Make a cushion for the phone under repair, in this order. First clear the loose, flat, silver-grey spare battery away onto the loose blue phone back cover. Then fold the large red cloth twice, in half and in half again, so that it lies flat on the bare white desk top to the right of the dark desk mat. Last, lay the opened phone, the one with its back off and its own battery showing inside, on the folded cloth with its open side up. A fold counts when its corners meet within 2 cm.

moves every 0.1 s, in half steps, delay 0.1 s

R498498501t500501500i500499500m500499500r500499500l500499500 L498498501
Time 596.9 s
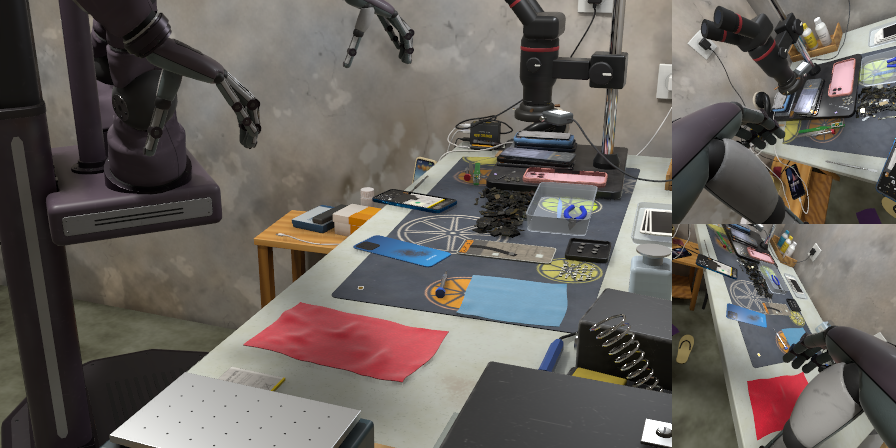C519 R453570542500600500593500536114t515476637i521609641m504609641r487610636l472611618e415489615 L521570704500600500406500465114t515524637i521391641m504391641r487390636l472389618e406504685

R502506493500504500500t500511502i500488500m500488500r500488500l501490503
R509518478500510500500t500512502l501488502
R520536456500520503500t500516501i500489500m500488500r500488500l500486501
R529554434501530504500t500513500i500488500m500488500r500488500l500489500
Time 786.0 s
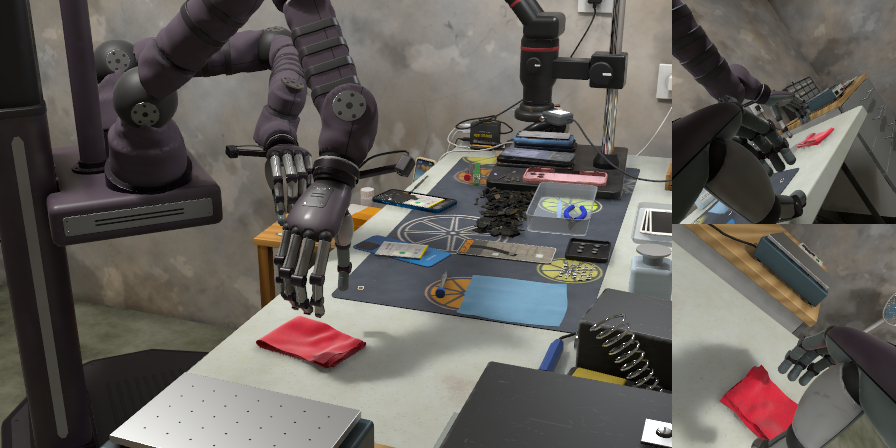C519 R498618524498600496466495406086t515492640i521593641m504592641r487592637l472597621e473511621 L478619610509574433482567572030t515480640i521435641m504435641r487435636l473432621e465569754

R509480563504456499500 L545504618
R509480563504456499500 L546504620502496499500
R511480562503456498500 L546504620
R512482563502456499500 L546506620500498497500
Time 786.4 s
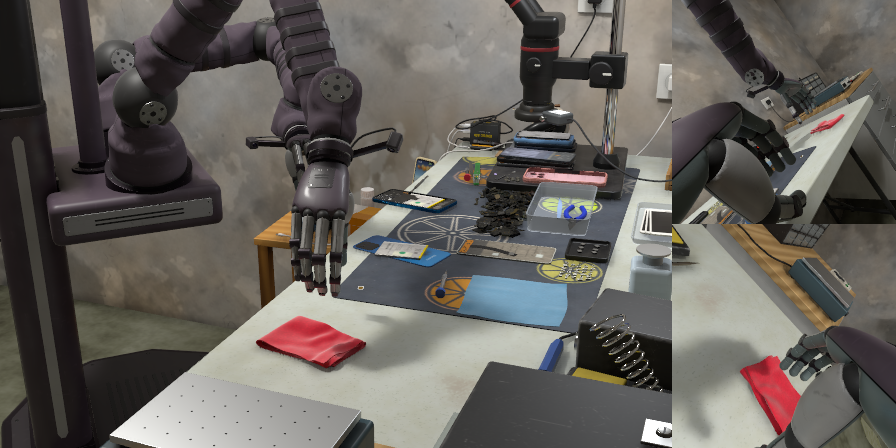C519 R500614535499600498493498400091t515489640i521595641m504595640r487596636l473599621e467504630 L487619632511574434481567572030t515480640i521435641m504435641r487435636l473432621e458566771

R513482565502456499500 L547506622500498497500
R514484567503456500500 L546506620502496499500
R514484567503456500500 L546504620502496499500
R514486567503454500500 L546504620502496499500e453476554
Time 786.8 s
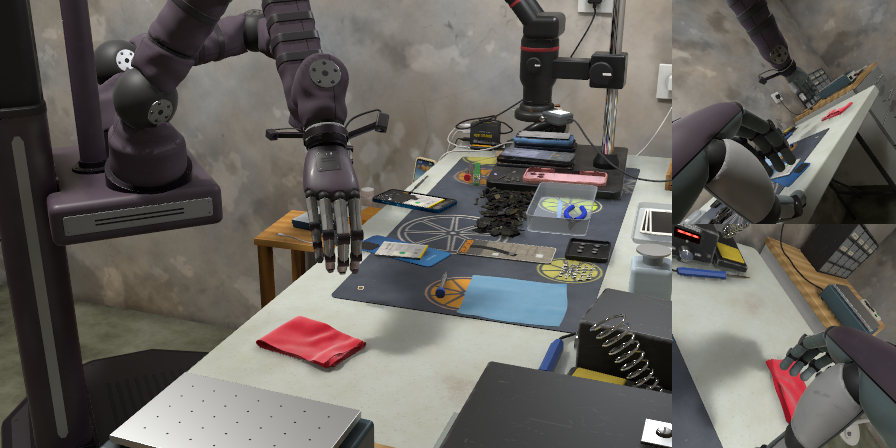C519 R503611547500600499521499402091t515489640i521595641m504596640r487596636l473599621e463500640 L496621654513574434481567572030t515480640i521435641m504435641r487435636l473432621e449563785

R514486569502454499500 L546504620500498497500
R515488571502456499500 L547504622500496497500
R515490571502456499500 L547506622
R518492571502456499500e476488532 L550510619499498498500
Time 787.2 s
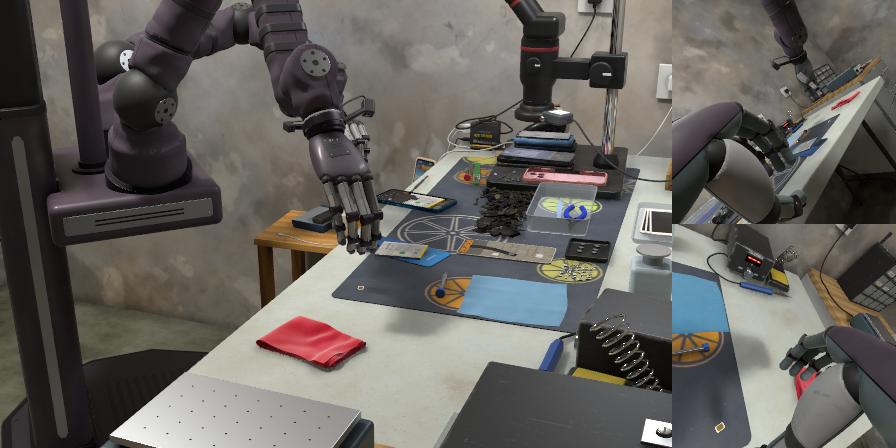C519 R506610558500600499545499411091t515489640i521595641m504596640r487596636l473599621e459499646 L504622673516574435480567571030t515480640i521435641m504435641r487435636l473432621e442560792

R518492571502456499500e476490532 L551518609495498496500
R520494575503456500500e478492531 L550542578482500493500
R518496576501456502500e476492528 L545564541471502491500
R520496577500456500500e475492523 L533568508468504491500
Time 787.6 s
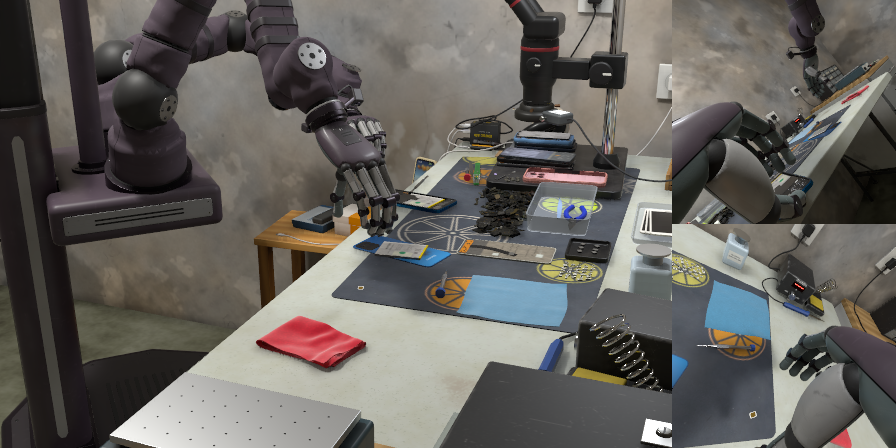C519 R510609573500600500571500429091t515489640i521595641m504596640r487596636l473599621e454497654 L514628691518567428483574565030t515480640i521435641m504435641r487435636l473432621e437573799

R520496577502456499500e474490519 L521554492475502493500
R520496577502454499500 L508528491485502496500
R518498576502454499500 L504512495493500498500
R521498576500456500500 L499502498
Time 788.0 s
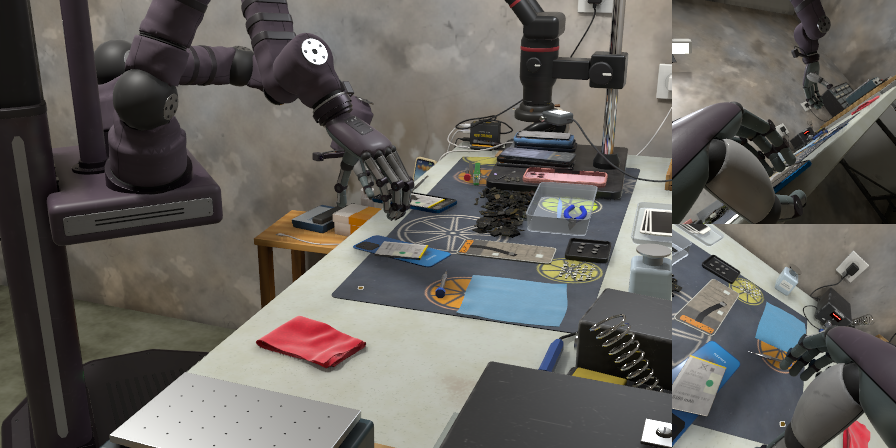C519 R514608587500600500588500452091t515489640i521595641m504596640r487596636l473599621e450495658 L517635690519557420486582555030t515480640i521435641m504435641r487435636l473432621e438588796

R522498578500456500500
R524498579501456502500
R522500581503456500500e483492497
R522502581502456499500
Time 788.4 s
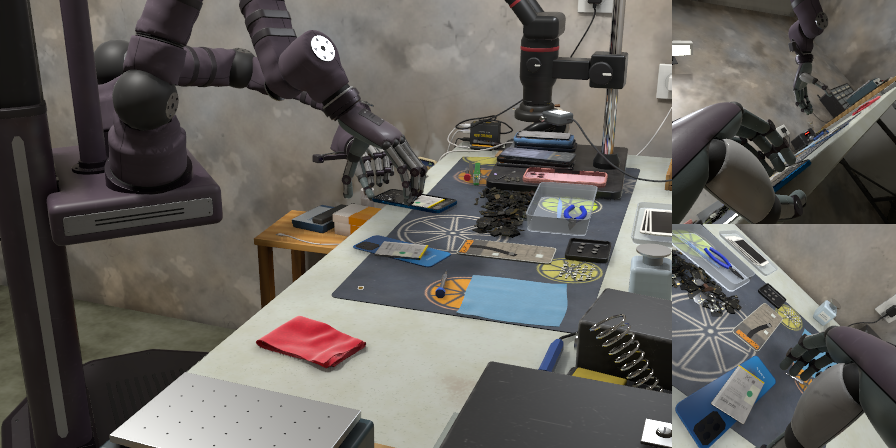C519 R518608600500600499597500475091t515489640i521595641m504596640r487596636l473599621e447494659 L517635690519557420486582555030t515480640i521435641m504435641r487435636l473432621e438588796

R523502582502454499500
R524504584502454499500
R527506584502456499500
R527508587500456500500
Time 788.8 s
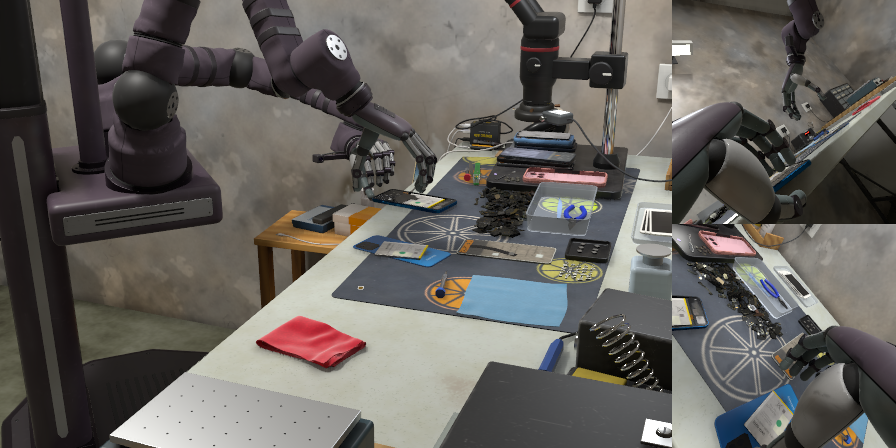C519 R524609617500600500600500507091t515489640i521595641m504596640r487596636l473599621e445493658 L517635690519557420486582555030t515480640i521435641m504435641r487435636l473432621e438588796

R528510589500456500500e512504496
R530510592502456499500e517508500
R531514594502456499500e524510502
R531514594502456499500e529514506
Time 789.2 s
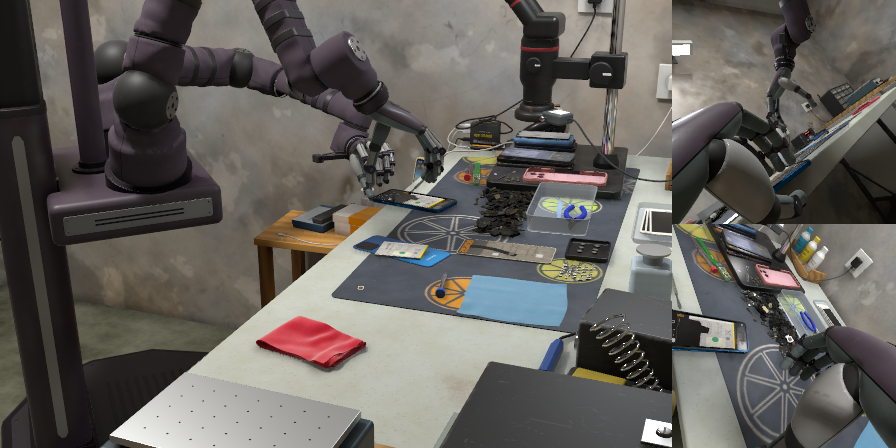C519 R529612634500600500594500535091t515489640i521595641m504596640r487596636l473599621e447494657 L517635690520557420486582555030t515480640i521435641m504435641r487435636l473432621e438588796

R531514594500454500500e533516511
R531514594500454500500e535520517
R531516594502456499500e538524522
R530516592502458499500e539528526
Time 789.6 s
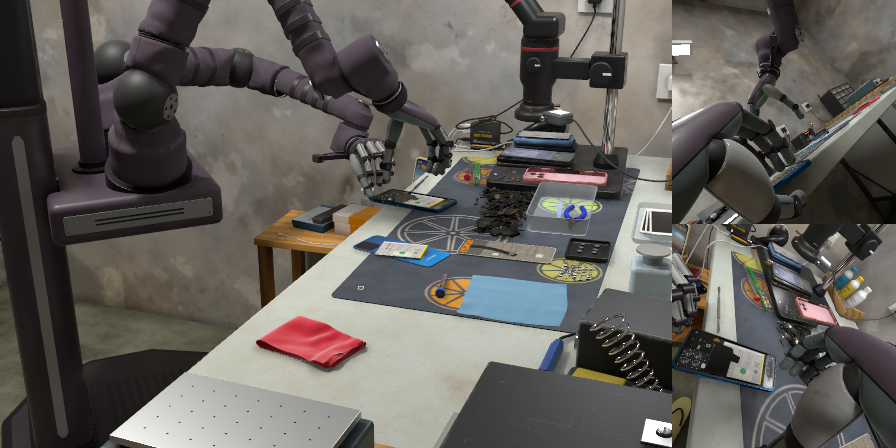C519 R536615651500600499580501560091t515489640i521595641m504596640r487596636l473599621e453497660 L517635690520557420486582555030t515480640i521435641m504435641r487435636l473432621e438588796

R528514589502458499500e537528527
R524510574502464499500
R519508556502474499500
R511504532502486499500
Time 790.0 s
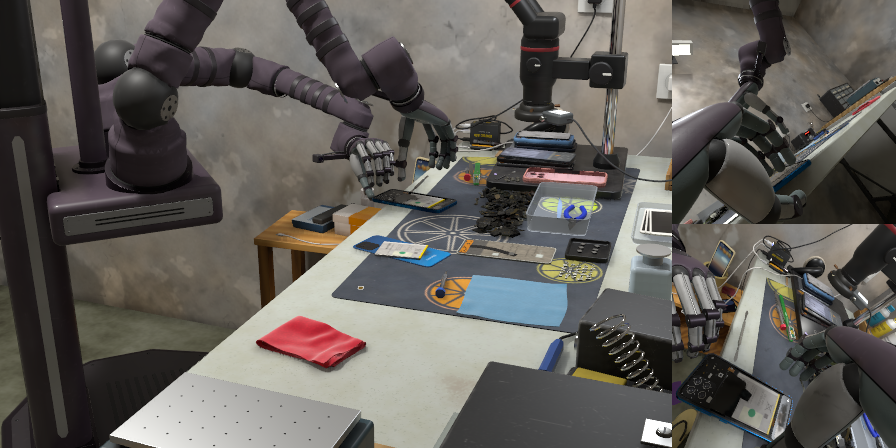C519 R540617665500600500564500577091t515489640i521595641m504596640r487596636l473599621e459502665 L517635690520557420486582555030t515480640i521435641m504435641r487435636l473432621e438588796

hold
R500498503500498500500
R497498500
hold
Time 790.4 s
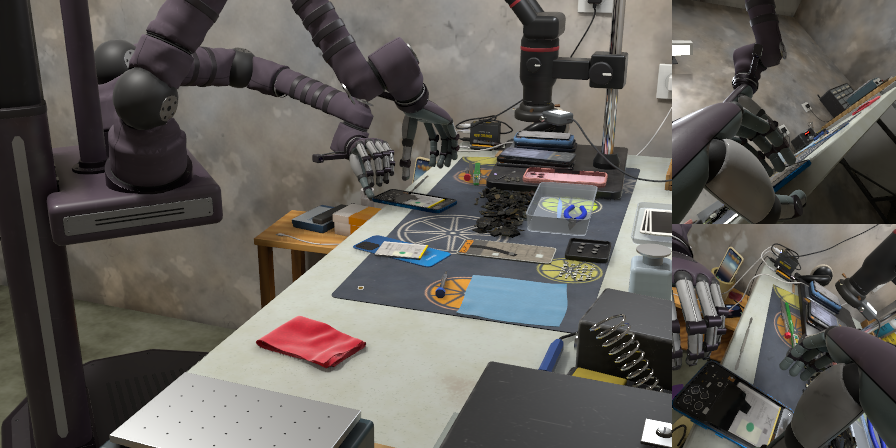C519 R541618667500600500562500579091t515489640i521595641m504596640r487596636l473599621e460503665 L517635690520557420486582555030t515480640i521435641m504435641r487435636l473432621e438588796

hold
hold
R499498498 L499498498
R498498497
L499496498
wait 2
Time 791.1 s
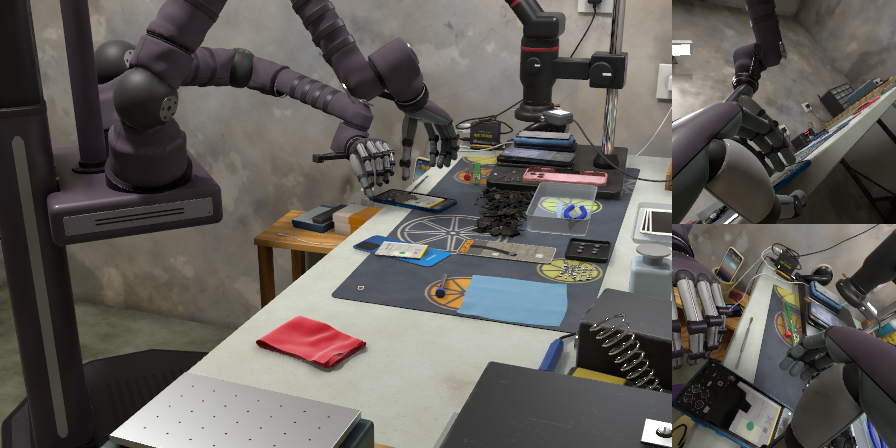C519 R541618667500600500562500579091t515489640i521595641m504596640r487596636l473599621e460502665 L517635690519557420486582555030t515480640i521435641m504435641r487435636l473432621e438588796

hold
R493516500t500501500r500499500l500499500 L507500482
R488534504m500499500 L517502465500502500500
R484548505500502500500 L526502451
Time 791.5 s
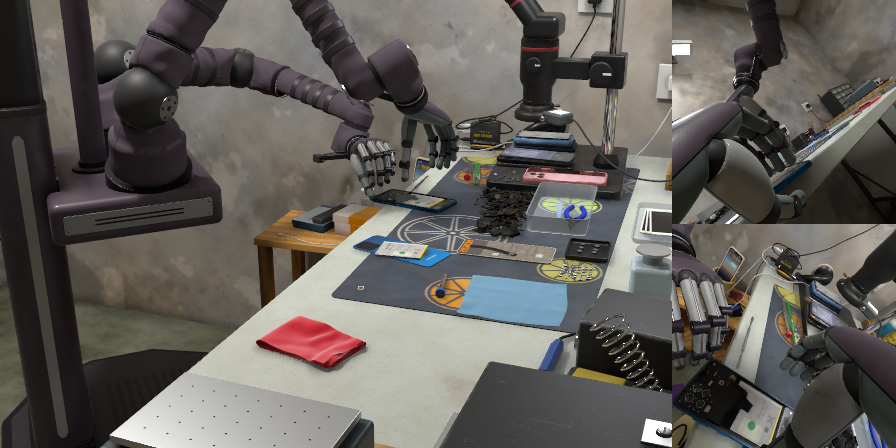C519 R540620667500600500562500579091t515490640i521595641m504595640r487596636l473598621e461503665 L518635687519557420486582555030t515480640i521435641m504435641r487435636l473432621e440588794

R485548503 L529500449
R490544503 L525494457
R493538500e523526521 L519486469
R496534501 L513478483
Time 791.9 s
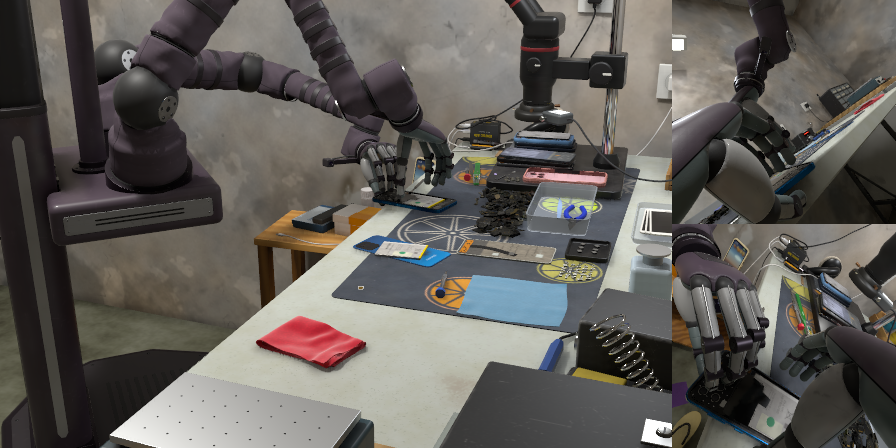C519 R538629668500600500562500578090t515490640i521595641m504595640r487595636l473598621e464507668 L523635679518557420487582556030t515480640i521435641m504435641r487435636l473432621e446589788

R498530501 L504472492
R498520501
L497488500
hold
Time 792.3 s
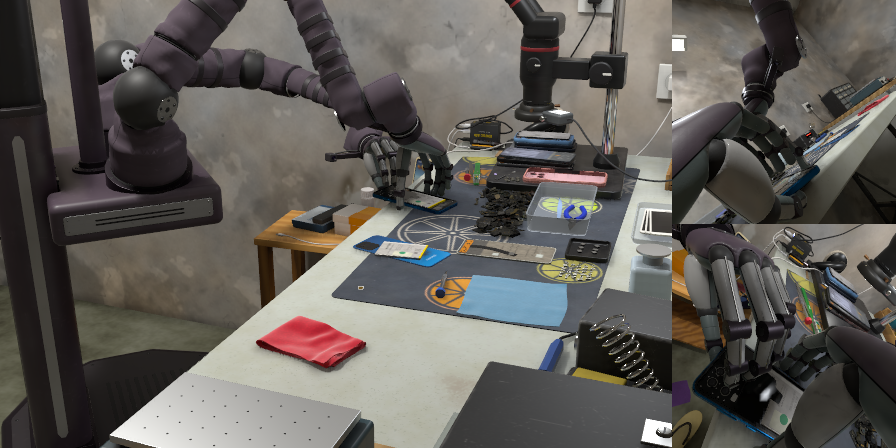C519 R538633668500600500562500578090t515490640i521595641m504594640r487595636l473598621e467510670 L524631678519557420486582556031t515481640i521435641m504435641r487435636l473432621e446587788

Lt501499500
R499500498
Rt500506500i500494500m500494500r500494500l500495500
Rt500512500i500488500m500488500r500488500l500489500
Rt500511500i500488500m500488500r500488500l500489499
Rt500507500i500494500m500498500r500495500l500495499
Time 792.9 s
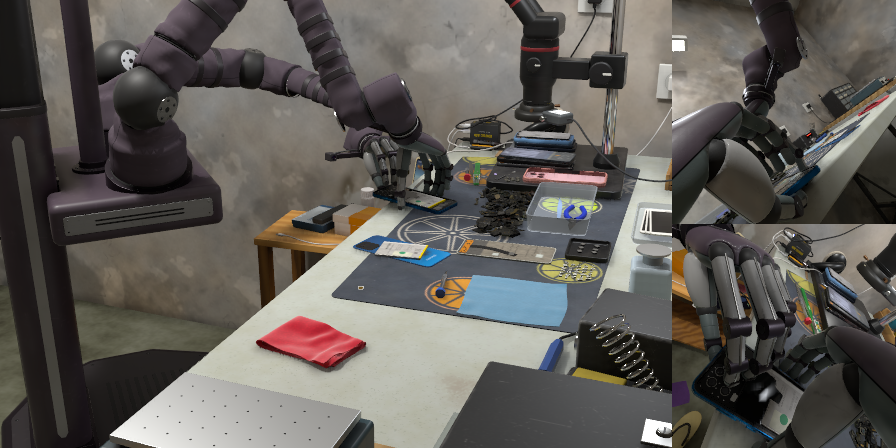C519 R538633668500600500562500578074t515498640i521587641m504587640r487586636l473589621e467510670 L524631678519557420487582555031t515481640i521435641m504435641r487435636l473432621e446587788

Rt500504501i499500500m500502500r500499500 Lt500499499
R497500500t500512501i499497500m500500499
Rt500519500i499493499m500496499r500498500
Rt500517500
Rt500518499i500489499m500493499l500498500 Lt500499500
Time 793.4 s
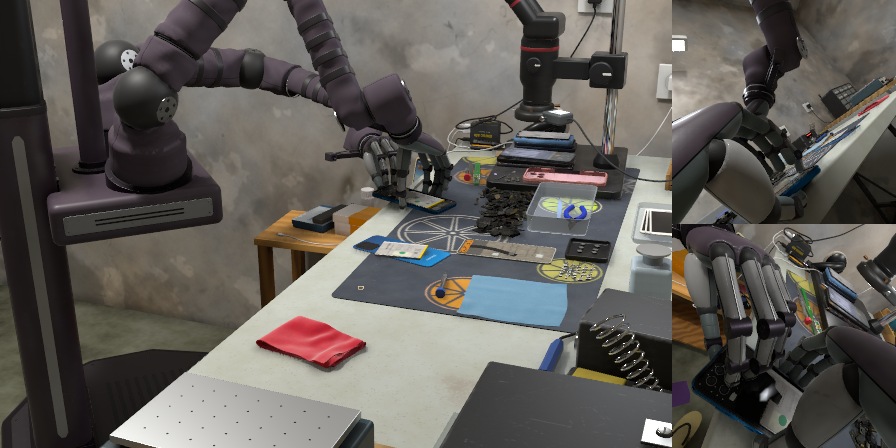C519 R538633668500600500562500578071t515500640i521587640m504587640r487586636l473586620e467510670 L524631678519557420487582555031t515481639i521435641m504435641r487435636l473432621e446587788

Lt500498500
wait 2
L492504509
L483510520
L471510539t500499501
R499498498 L460504554t500500501
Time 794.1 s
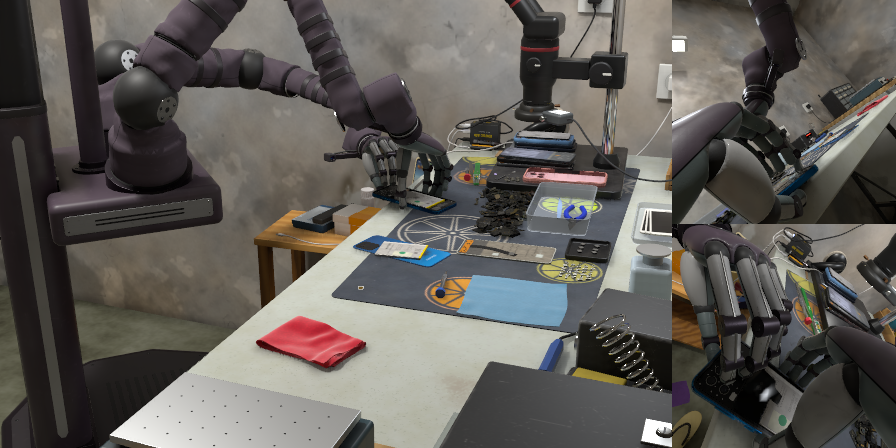C519 R538633668500600500562500578071t515500640i521586640m504586640r487586636l473584620e467510670 L522632681519557420486582556029t515480639i521435641m504435641r487435636l473432621e444588791

R500490497 L455492570t500501500
R503480490 L457482584
R503468473 L474464586
R499464451t498518500m500494500r501497499 L494452579e471456529
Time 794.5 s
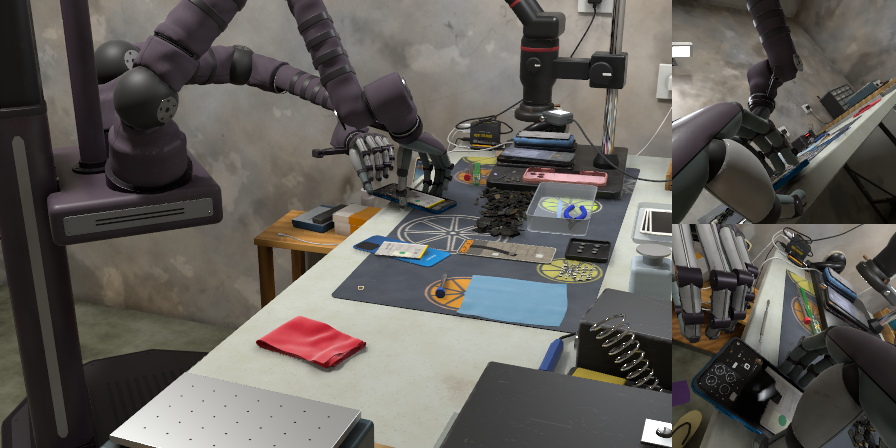C519 R539632667500600500562500578071t515500640i521586640m504586640r487586636l473584620e467509669 L516632692519557420486582555030t515480640i521435641m504435641r487435636l473432621e437586798

R493458423e495480456 L507454560
R489458401e497480448 L509464543
R483460386e497482442 L505478524
R475468382e501486440
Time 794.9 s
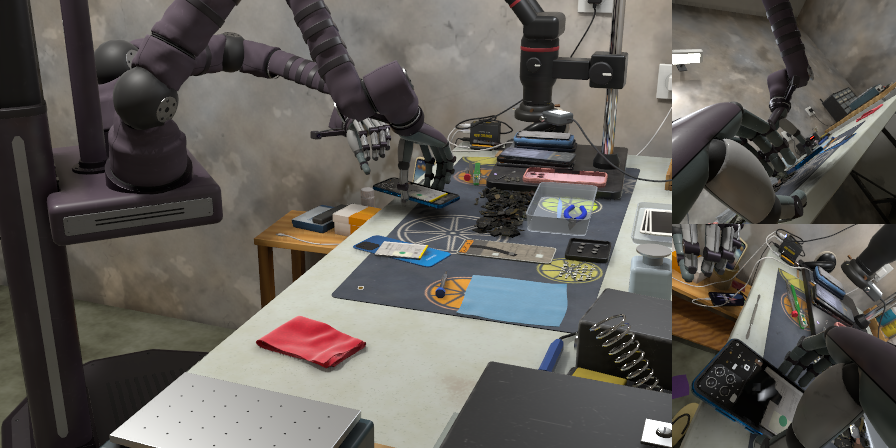C519 R538624652500600500562500578071t514500640i521586640m504586641r488585636l473584620e465504659 L516624704519557420487582556030t515480639i521435641m504435641r487435636l473432621e432578803

R467480380t501518499e505490442
R461488382e507496442
R458494382e509500444
R456496383e511504445
